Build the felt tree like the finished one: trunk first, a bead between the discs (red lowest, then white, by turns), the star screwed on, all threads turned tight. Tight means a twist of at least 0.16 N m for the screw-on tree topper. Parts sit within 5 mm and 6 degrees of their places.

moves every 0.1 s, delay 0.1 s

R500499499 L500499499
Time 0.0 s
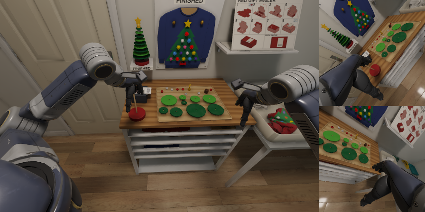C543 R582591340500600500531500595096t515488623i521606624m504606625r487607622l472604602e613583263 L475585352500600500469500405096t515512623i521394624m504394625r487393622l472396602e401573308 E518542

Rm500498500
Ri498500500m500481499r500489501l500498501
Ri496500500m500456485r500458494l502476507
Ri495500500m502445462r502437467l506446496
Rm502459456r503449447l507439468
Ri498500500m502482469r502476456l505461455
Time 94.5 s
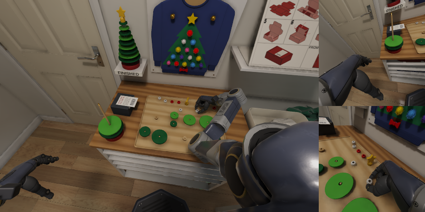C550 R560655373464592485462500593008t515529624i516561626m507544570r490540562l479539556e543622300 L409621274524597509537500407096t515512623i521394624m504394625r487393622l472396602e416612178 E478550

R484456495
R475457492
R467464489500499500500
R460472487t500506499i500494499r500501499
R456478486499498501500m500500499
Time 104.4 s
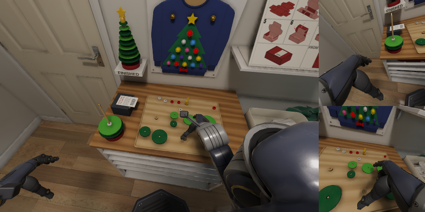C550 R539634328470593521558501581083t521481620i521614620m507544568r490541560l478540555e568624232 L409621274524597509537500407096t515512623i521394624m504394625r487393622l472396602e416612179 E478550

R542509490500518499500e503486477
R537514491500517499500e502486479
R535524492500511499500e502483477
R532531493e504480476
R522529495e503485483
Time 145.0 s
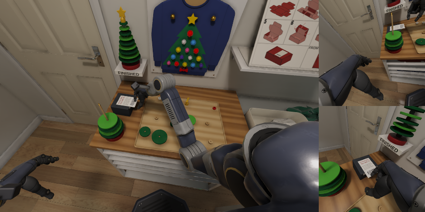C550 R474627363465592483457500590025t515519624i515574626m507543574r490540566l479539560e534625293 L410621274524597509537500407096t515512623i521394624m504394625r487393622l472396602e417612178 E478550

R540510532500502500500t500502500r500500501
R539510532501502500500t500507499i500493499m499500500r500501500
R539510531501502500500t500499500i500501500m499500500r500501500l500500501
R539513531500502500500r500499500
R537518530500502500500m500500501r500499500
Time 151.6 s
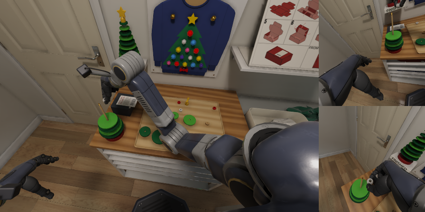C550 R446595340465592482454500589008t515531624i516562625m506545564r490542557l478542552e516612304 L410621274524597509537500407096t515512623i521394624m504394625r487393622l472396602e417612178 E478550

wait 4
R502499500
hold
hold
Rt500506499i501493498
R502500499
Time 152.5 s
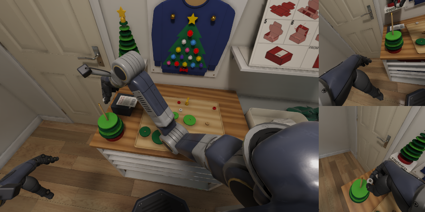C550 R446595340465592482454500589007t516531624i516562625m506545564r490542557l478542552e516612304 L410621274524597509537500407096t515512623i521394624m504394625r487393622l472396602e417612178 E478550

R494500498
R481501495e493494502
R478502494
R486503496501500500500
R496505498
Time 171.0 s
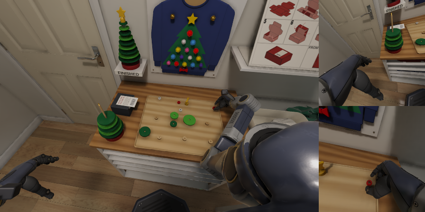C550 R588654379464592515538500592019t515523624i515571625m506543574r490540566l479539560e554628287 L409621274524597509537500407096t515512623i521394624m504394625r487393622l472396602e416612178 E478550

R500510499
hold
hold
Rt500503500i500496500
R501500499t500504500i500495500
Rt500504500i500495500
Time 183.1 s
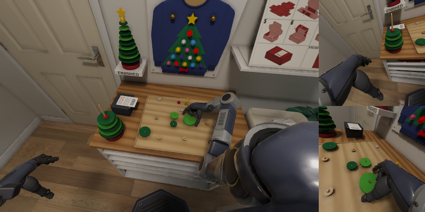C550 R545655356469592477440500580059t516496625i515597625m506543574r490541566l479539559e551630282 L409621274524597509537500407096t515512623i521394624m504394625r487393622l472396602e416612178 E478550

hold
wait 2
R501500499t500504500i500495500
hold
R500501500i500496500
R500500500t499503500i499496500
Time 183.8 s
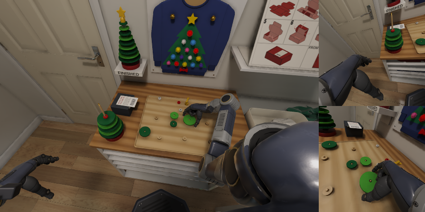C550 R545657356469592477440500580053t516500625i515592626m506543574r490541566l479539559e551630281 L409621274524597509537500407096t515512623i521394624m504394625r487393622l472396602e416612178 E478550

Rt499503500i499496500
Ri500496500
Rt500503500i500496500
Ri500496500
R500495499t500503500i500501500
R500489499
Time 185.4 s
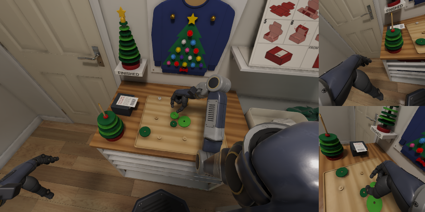C550 R520625352469592478443500582016t516523624i516566625m506543571r490540564l479539557e548629286 L410621274524597509537500407096t515512623i521394624m504394625r487393622l472396602e417612178 E478550

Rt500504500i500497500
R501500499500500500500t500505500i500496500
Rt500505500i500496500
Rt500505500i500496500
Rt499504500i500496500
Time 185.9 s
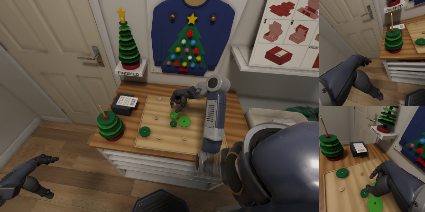C550 R519625352468592478444500583010t515528624i516562625m506543575r490541566l479539559e548629286 L410621274524597509537500407096t515512623i521394624m504394625r487393622l472396602e416612178 E478550

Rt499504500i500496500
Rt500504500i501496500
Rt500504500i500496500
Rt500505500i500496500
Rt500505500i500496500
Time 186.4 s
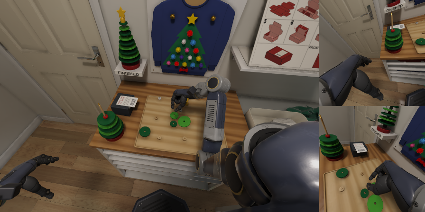C550 R520625352468592478444500583001t515534624i516556625m506543575r490541566l479539559e548629286 L410621274524597509537500407096t515512623i521394624m504394625r487393622l472396602e416612178 E478550

Rt500505500i501495500
Rt500499500i500499500
R505503500501503498500t500489500i499514500
R510509500502506496500t500480500i499522499
R516515499503510495500t500475500i499529499
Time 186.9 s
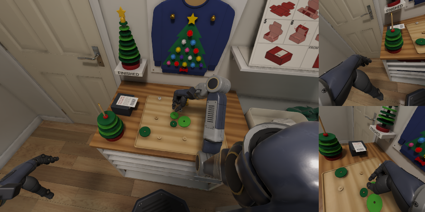C550 R521626352469593480446501584004t515532625i516559627m506543575r490541566l479539559e548629285 L410621274524597509537500407096t515512623i521394624m504394625r487393622l472396602e417612178 E478550

R521520499503513493500t500473500i499529499
R524523500504515491500t500476500i500524500
R523523500504515491500
R520523500504514492500
R516522500503512493500
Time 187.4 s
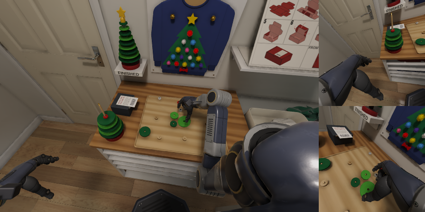C550 R533638353479598492470501595058t515497625i515597626m506543575r490541566l479539559e546632272 L410621274524597509537500407096t515512623i521394624m504394625r487393622l472396602e416612178 E478550

R511521500502508495500
R507520500
R503514499
R502505499
hold
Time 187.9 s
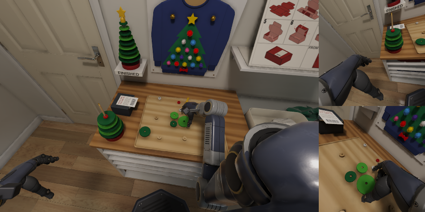C550 R537648353485599496479500598059t515496625i515597626m506543575r490541566l479539559e545633263 L409621274524597509537500407096t515512623i521394624m504394625r487393622l472396602e416612178 E478550

hold
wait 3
R500508499
R499517499499500499500
R499520499
R500517500499500499500
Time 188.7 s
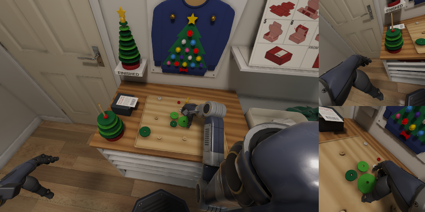C550 R537652353485599496479501598059t515496625i515597626m506543575r490541566l479539559e545633261 L409621274524597509537500407096t515512623i521394624m504394625r487393622l472396602e416612179 E478550

R501510499
R501503499
hold
hold
Rt500503500i500497500
R501500500t500504500i500496500
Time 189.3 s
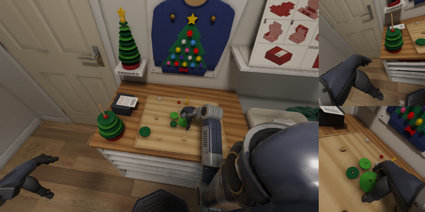C550 R537657353486599495479502598059t515496625i515597626m506543575r490541566l479539559e545633260 L409621274524597509537500407096t515512623i521394624m504394625r487393622l472396602e416612178 E478550

Ri500496500
R500500499t500503500i500496500
Rt500503500i500496500
Rt500503500i500496500
Rt500503500i500496500
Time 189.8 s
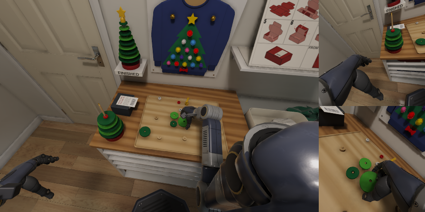C550 R537657353486599495479502598050t515502625i516590626m506543575r490541566l479539559e545633259 L409621274524597509537500407096t515512623i521394624m504394625r487393622l472396602e416612179 E478550

R501499499t500503500i500496500
R501495499t500503500i500496500
R500489499t500501500i500498500
R497474499t500506500i500494500m500500498r500500498l500500499
R492460499t500512500i500489500m500500497r500500497l500500497
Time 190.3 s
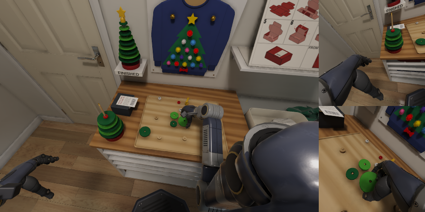C550 R537653353486599495479502598047t515504625i515587626m506543575r490541566l479539559e545633260 L409621274524597509537500407096t515512623i521394624m504394625r487393622l472396602e416612178 E478550

R484454497500499501500t500513500i500488500m500500497l501500497
R476455495499498502500t501514500i501486500m500500497r500500497
R467461495499497503500m500500497r500500497l501501498
R460468494499495504500i501487499m500500497l500500498
R456473493499495505500m500500497r500500497l500500498
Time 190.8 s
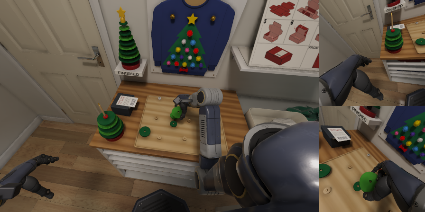C550 R523630351483598494475502597045t515505625i515586626m506543570r490540561l479539555e546632273 L409621274524597509537500407096t515512623i521394624m504394625r487393622l472396602e416612178 E478550

R454475493498495505500m500500497l500500498
R454475493498495505500m500500497r500501497l500501498
R455475493499495505500
R454476493499495505500m500500497r499501498l500501498
R454476493499495505500
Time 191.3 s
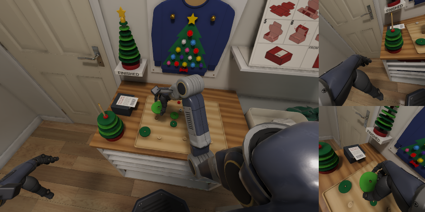C550 R497616348476596489466502594045t515505625i515586625m506544565r490541558l479540552e542629286 L410621274524597509537500407096t515512623i521394624m504394625r487393622l472396602e417612178 E478550

R455476493499495505500
R455476493499495506500m500501499r500501499l500501499
R454476493499495506500
R454476493499495505500
R453479493499497504500
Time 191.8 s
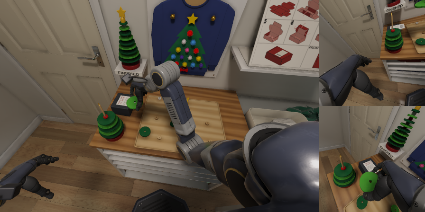C550 R471603344468593484457501590045t515505625i515586625m506544563r490542556l478541551e531621299 L410621274524597509537500407096t515512623i521394624m504394625r487393622l472396602e417612178 E478550

R455483493499498503500e479483514
R463489494
R474494496
R488497497
hold
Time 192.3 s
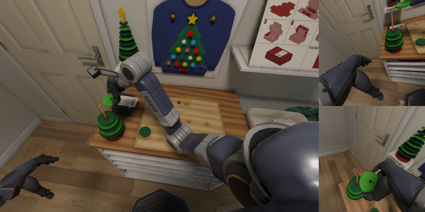C550 R450597341466592482454501589045t515505625i515586625m506544563r490542556l478542551e521613305 L410621274524597509537500407096t515512623i521394624m504394625r487393622l472396602e417612178 E478550

hold
R502500500
hold
hold
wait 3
R503499500
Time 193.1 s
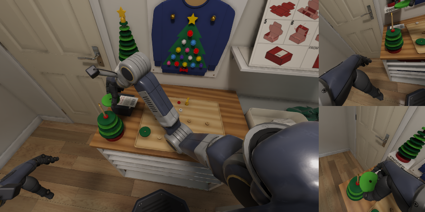C550 R450597341465592482454500589045t515505625i515586625m506544563r490542556l478542551e520613305 L410621274524597509537500407096t515512623i521394624m504394625r487393622l472396602e417612178 E478550

hold
R502500499
hold
hold
R489499497
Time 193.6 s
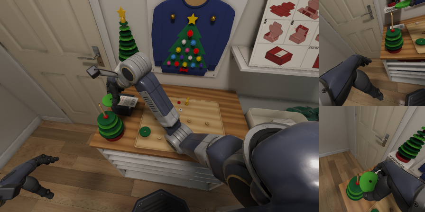C550 R451597341465592482454500589045t515505625i515586625m506544563r490542556l478542551e520613305 L410621274524597509537500407096t515512623i521394624m504394625r487393622l472396602e417612178 E478550

R477500495
R473500494
R474500494
R484502495
R494503497
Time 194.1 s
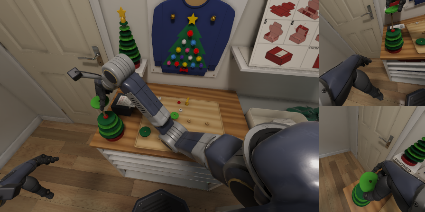C550 R438597339466592482454500589045t515505625i515586625m506544563r490542556l478542551e515611305 L410621274524597509537500407096t515512623i521394624m504394625r487393622l472396602e417612178 E478550

R499505499
R501506499
hold
hold
hold
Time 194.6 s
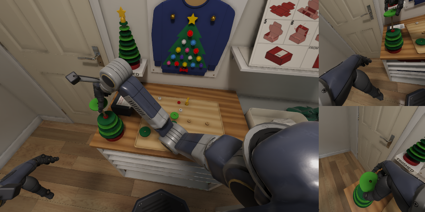C550 R437600338465592482454500589045t515505625i515586625m506544563r490542556l478542551e515612304 L410621274524597509537500407096t515512623i521394624m504394625r487393622l472396602e417612178 E478550

R502502500
R502504500
R502505500
R502506500
Rt500514500m500501500r500501500
hold
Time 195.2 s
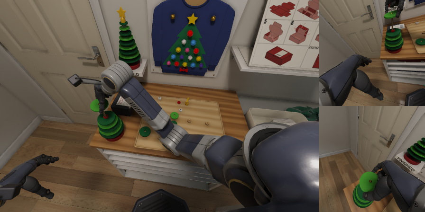C550 R437602338465592482454500589045t515505625i515586625m506544563r490542556l478542551e516613303 L410621274524597509537500407096t515512623i521394624m504394625r487393622l472396602e417612178 E478550

hold
R501510499
R501522499
R502532500
R502535500
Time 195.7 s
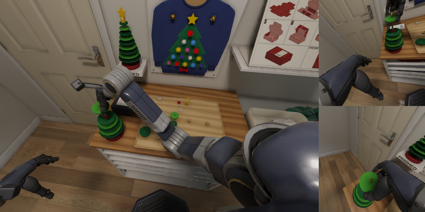C550 R437607338466592482454500589046t515505625i515586625m506545563r490543556l478542551e518616301 L410621274524597509537500407096t515512623i521394624m504394625r487393622l472396602e417612178 E478550

R501529499
R501518500
R502508500
hold
hold
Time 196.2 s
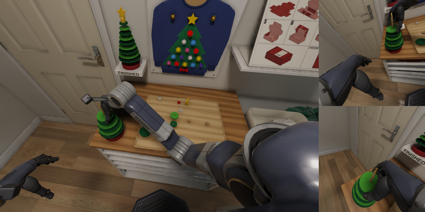C550 R437620339465592482454500589046t515505625i515586625m506545563r490543556l478542551e523621295 L410621274524597509537500407096t515512623i521394624m504394625r487393622l472396602e417612178 E478550

Rt500510500i500490500
R501498500t500503500i500497500
R501497499t500499500i500501500
R501496499t500498500i500502500
R502490500t500497500i500503500
R503485500t500496500i500504500
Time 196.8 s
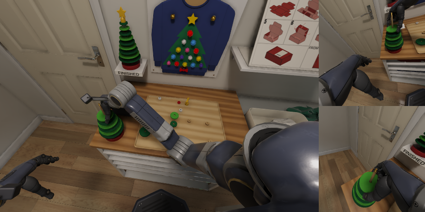C550 R437619338466592482455500589049t515502624i515588625m506545563r490543556l478542551e522621295 L410621274524597509537500407096t515512623i521394624m504394625r487393622l472396602e417612178 E478550

R503489500t500492500i500510500m500499505r500499502l500499503
Rt500495500m500498507r500498506
Rm500498507r500499504l501498506
Rm500500506l500499503
R503499500t501503500i500495500m500500505r500499505l501499505
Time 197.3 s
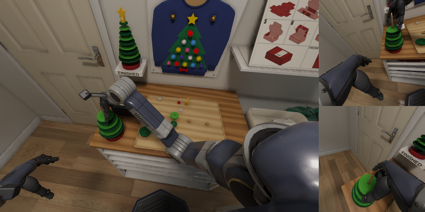C550 R438616339465592482454500589060t515496625i515598625m506543571r490541561l478539556e521620297 L410621274524597509537500407096t515512623i521394624m504394625r487393622l472396602e417612178 E478550

R511496504t501511500i500488500
R522493510t500511500i500488500
R535493516t500511500i500489500l500500501
R545494519500501500500t500510500i500488500r500500501
R547498518500508500500t500510500i500488500
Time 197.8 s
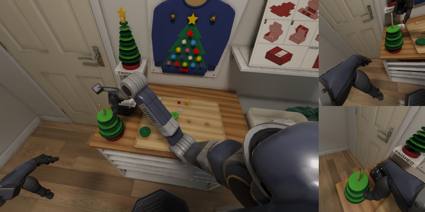C550 R452613345465592483455500589037t515510625i515581626m506543574r490540566l479539559e527621298 L410621274524597509537500407096t515512623i521394624m504394625r487393622l472396602e417612178 E478550

R544504516500515500500t500510500i500490500
R543509514500518500500t500509500
R544511513500518500500t500502499i500495499
R544513513500518500500t501514497i502482496m500500498r500500498l500500498
R543514513500518500500t500501500i500498500m499500500r499500500l501500500
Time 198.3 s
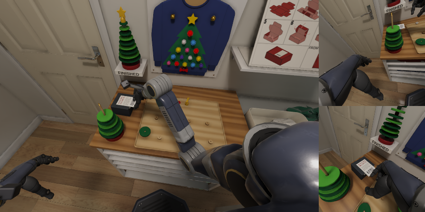C550 R473617354461592493482500598021t515520624i515570625m506543574r490540566l479539559e534626291 L410621274524597509537500407096t515512623i521394624m504394625r487393622l472396602e417612178 E478550

R543514513500518500500t501512498i501491498m500500498r500500498l500500499
R543513513500518499500t499496501i498509502m500500501r500500501l500500501
R544514513500518499500i499507501
R543514513500518500500
R543513513500518500500
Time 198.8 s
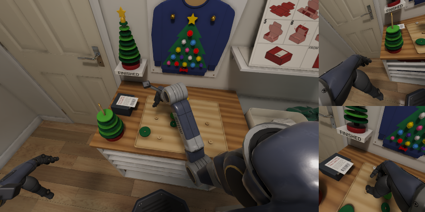C550 R497625362461592507517500599017t515524624i515569625m506543574r490540566l478539559e539630281 L410621274524597509537500407096t515512623i521394624m504394625r487393622l472396602e417612178 E478550

R543513512500518500500
R542515512500518500500
R541515512501518499500
R538518511500518499500
R534522510500517500500
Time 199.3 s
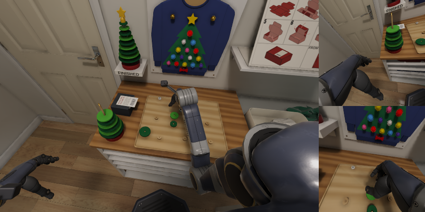C550 R520633369466592519550500587019t515523624i515571625m506543574r490540566l478539559e542632275 L410621274524597509537500407096t515512623i521394624m504394625r487393622l472396602e417612178 E478550

R531529510500511500500
R528535509500505500500
R521532506
R512524503501500500500
R506513500
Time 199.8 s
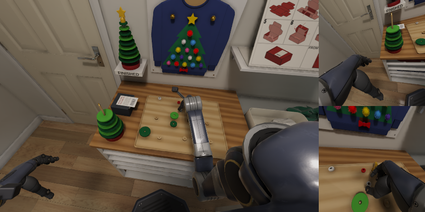C550 R534650374469592524561501579019t515523624i515571625m506543574r490540566l478539559e543633269 L409621274524597509537500407096t515512623i521394624m504394625r487393622l472396602e417612178 E478550

hold
hold
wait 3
R500499500
R499499500
hold
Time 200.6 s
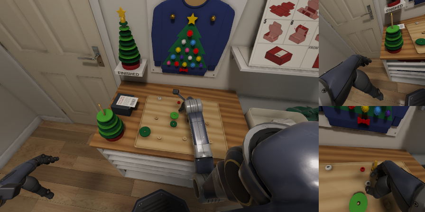C550 R535652375469592524561500579019t515523624i515571625m506543574r490540566l478539559e544633268 L410621274524597509537500407096t515512623i521394624m504394625r487393622l472396602e417612178 E478550

hold
hold
R500500500499497499500
R500500500499493498500
R500501500499491497500
